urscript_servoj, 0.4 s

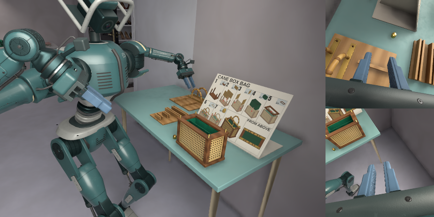R joints 5 78 35 132 -71 82 0, 352 -276 1119, 50 50 -71, 71 -70 1, 17. L joints 87 133 -100 97 -49 60 -73, 209 609 920, 62 -24 -75, -36 -93 0, 32. Torso joints 356. Base. Camera 719 -612 1321, -47 79 -40, 85 52 2
servoj([0.0815, 1.3655, 0.6122, 2.3077, -1.2332, 1.4349, -0.0049]) # right
rq_move(217) # right
servoj([1.5256, 2.3156, -1.7395, 1.6892, -0.8583, 1.0451, -1.2673]) # left
rq_move(180) # left
set_torso([0.356])
set_base([0.000, 0.000, 0.0000])

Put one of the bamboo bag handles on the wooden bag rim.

servoj([0.0815, 1.3668, 0.6121, 2.3074, -1.2325, 1.4356, -0.0050]) # right
servoj([1.5259, 2.3176, -1.7394, 1.6908, -0.8583, 1.0441, -1.2677]) # left
set_base([-0.010, 0.032, -0.1170])
